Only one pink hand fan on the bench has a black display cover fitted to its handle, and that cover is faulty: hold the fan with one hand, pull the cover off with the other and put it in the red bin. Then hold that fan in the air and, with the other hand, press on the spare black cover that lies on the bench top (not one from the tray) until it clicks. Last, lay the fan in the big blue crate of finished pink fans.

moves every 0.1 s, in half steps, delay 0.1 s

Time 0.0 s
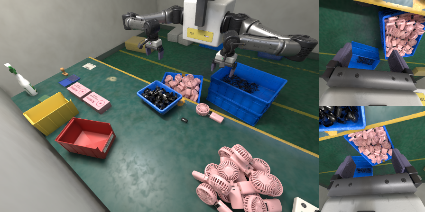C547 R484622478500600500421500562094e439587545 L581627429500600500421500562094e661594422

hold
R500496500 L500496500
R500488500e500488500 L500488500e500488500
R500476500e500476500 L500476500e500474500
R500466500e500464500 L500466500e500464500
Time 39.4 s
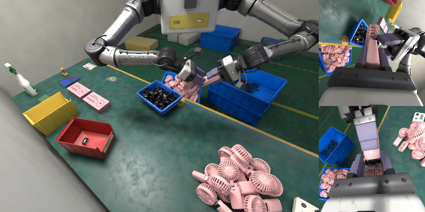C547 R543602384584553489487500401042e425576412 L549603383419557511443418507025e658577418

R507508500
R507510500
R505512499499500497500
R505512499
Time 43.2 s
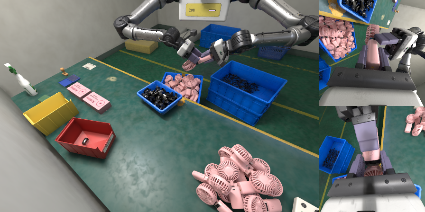C547 R546604433577554465459500409042e441577488 L551602431426557535448418524025e665578430

B433519450
B436516452
B439513453
B442509456
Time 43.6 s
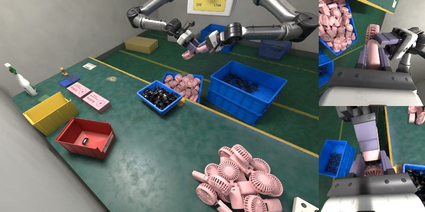C547 R548604462571554454445500416042e453578533 L553603459432557545452418531025e666577441

B447507460
B454505465
B461502470
B468501476
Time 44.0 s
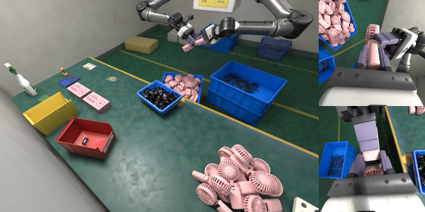C547 R550604485565554446436500423042e465578568 L554603482437557553456418537025e665578451

B476501481
B484500488
B492500494
R497498498
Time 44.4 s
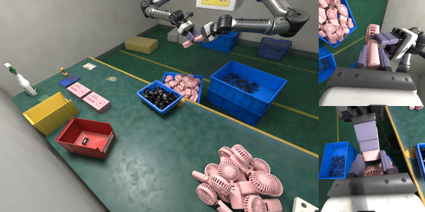C547 R551604495562554443432500426042e471578585 L555603492440557556458418539025e664578456

hold
hold
hold
L500500500500500500521
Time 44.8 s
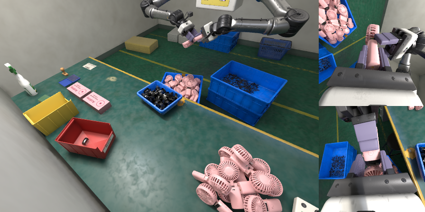C547 R551604495562554443432500426042e471578586 L555603491440557556458418539025e664577456

R500500500 L500500500
hold
hold
hold
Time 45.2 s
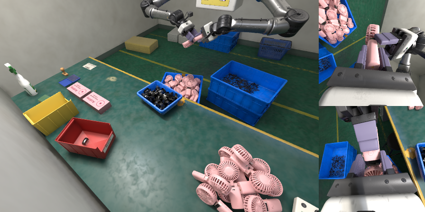C547 R551604495562554443432500426042e471578586 L555603492440557556458418539032e664578456

hold
hold
L505496496
L509490492
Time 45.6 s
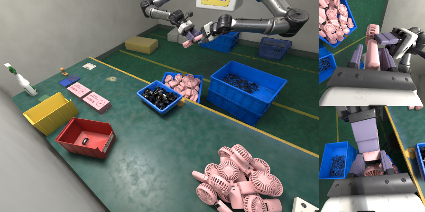C547 R551604495562554443432500426042e471578586 L555603492440557556458418539046e664578456

L520482481
L528472472
L538464466
L545458461
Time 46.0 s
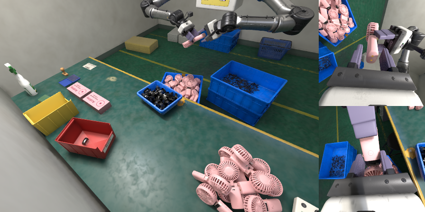C547 R551604495562554443432500426042e471578586 L560598487440557556458418539046e668575456

R491500508 L555458472
R479502520 L563460488
R463516541509506501500 L567466504
R449536561518514501500 L566468513
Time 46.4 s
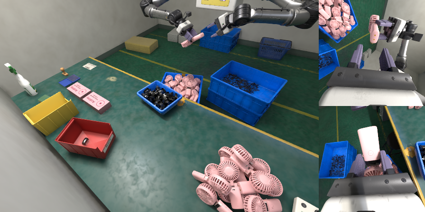C547 R548604498562554443432500427042e470577588 L572589482440557556458418539046e680569458

R442552573524522502500 L556476516
R442564577530526504500 L540484514
R444572574533530503500 L523490509
R447576569533534503500
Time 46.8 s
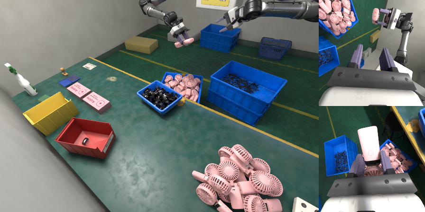C547 R535616514551566445420512441042e467577605 L583584485440557556458418539046e692564462

R453576565532536505500 L500500500
R454576564531538506500
R457576558528538507500
R458578557528540507500e508516535
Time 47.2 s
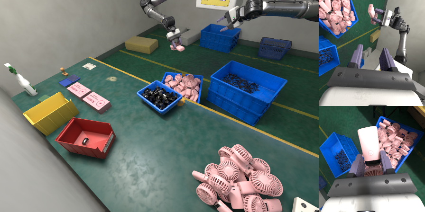C547 R525633528534580450407520469042e467580618 L583584485440557556458418539046e693564463

R459580555526540508500e510518531
R462580554523542509500e514524529
R466584552522542510500
R464590551522542510500
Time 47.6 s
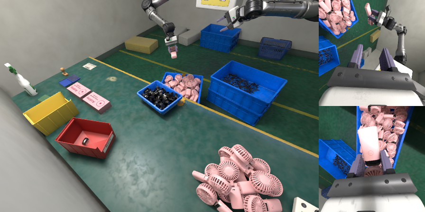C547 R517650540515590459402517502042e469585625 L583584485440557556458418539046e693564463

R466594547517544510500
R469598547514542512500
R472602544514540512500
R476606537512536511500
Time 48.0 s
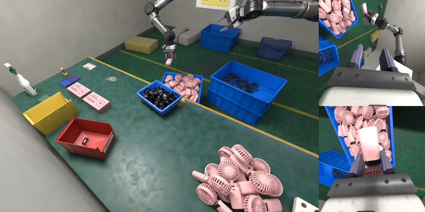C547 R509672550496595469406507534042e474594630 L583584485440557556458418539046e693564463

R480604527507526508500e530546492
R486600520504514505500e529542486
R491582511501506503500e526534487
R497556505
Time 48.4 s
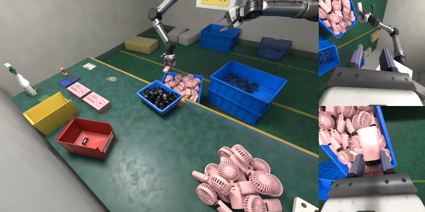C547 R505694555486596475413500550042e481604629 L583584485440557556458418539046e693564463

R501530503
hold
R500500500
hold
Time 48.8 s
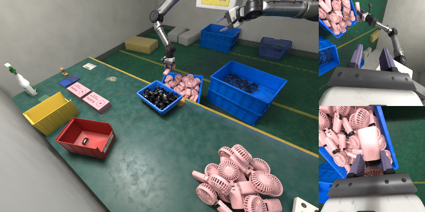C547 R505700556485596475414500550042e484607627 L583584485440557556458418539046e693563463

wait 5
R498500499
hold
hold
hold
R500518500
R500540500
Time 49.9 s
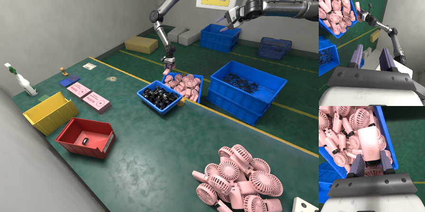C547 R505700556486596475413500550042e484607627 L583584485440557556458418539046e693563463

R503570499
R503592499
R500602500e544548460
R499598502
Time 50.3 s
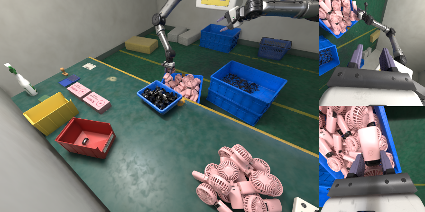C547 R505714556486596475413500550042e490615623 L583584485440557556458418539046e693563463

R500578500
R502556501
R499540502
R497530501
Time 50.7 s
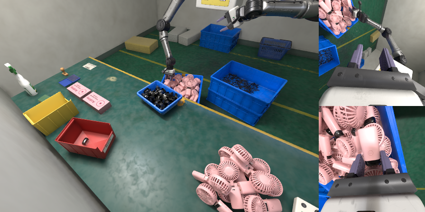C547 R505732556486596475413500550042e499623616 L584584485440557556458418539046e693564463

R500524500
R502522501
R502514501
hold
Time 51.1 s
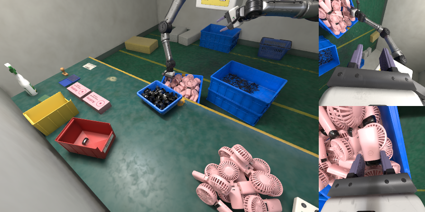C547 R505738555486596475413500550042e504626613 L583584485440557556458418539046e693564463

R499502502
hold
R499502502502500501518
hold
hold
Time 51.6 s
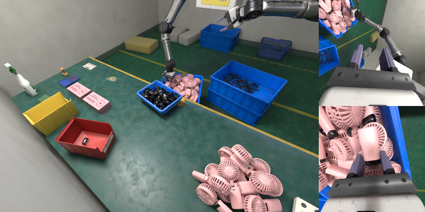C547 R505738555486596475414500550042e504626612 L583584485440557556458418539046e693564463

hold
hold
hold
R500498500
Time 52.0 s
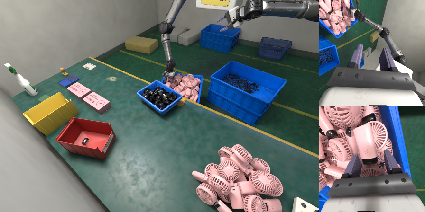C547 R505738556485596475414500550060e504626612 L583584485440557556458418539046e693564463

R500490500
R500478500
R498466499
R497456501e467476520
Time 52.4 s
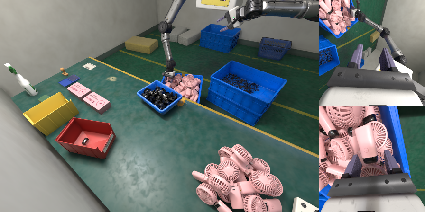C547 R505736556485596475414500550060e503625614 L584584485440557556458418539046e693564463

R500440500e457468526
R500422500e453462533
R498414499e452458535
R498412499e456456532
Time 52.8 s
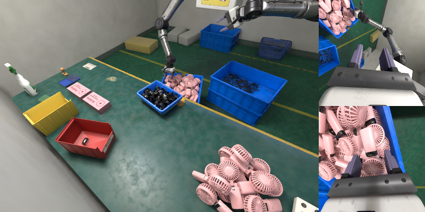C547 R505723556485596475414500550060e494619620 L584584485440557556458418539046e693564463

R500414500e461458528
R500418500
R500436500
R501456498
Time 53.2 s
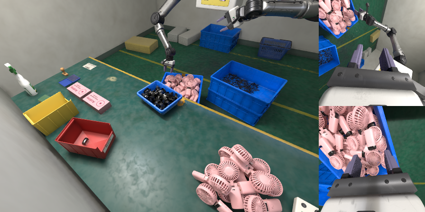C547 R505704556485596475414500550060e485610626 L583584485440557556458418539046e693564463

R501478498
hold
hold
hold
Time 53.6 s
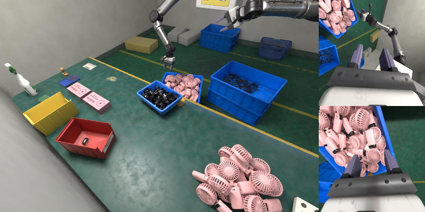C547 R505698556485596475413500550060e483607628 L583584485440557556458418539046e693564463

hold
hold
hold
hold
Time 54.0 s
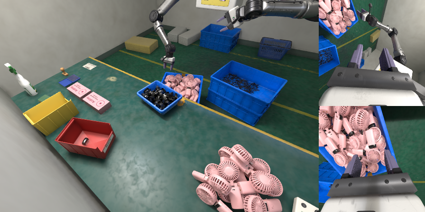C547 R505698556485596475413500550060e483607628 L583584485440557556458418539046e693564463

hold
hold
hold
hold
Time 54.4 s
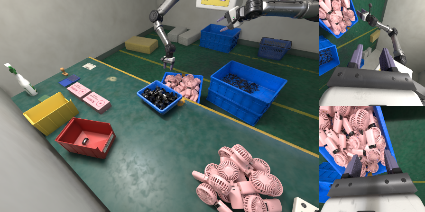C547 R505698556485596475413500550060e484607628 L583584485440557556458418539046e693564463

done
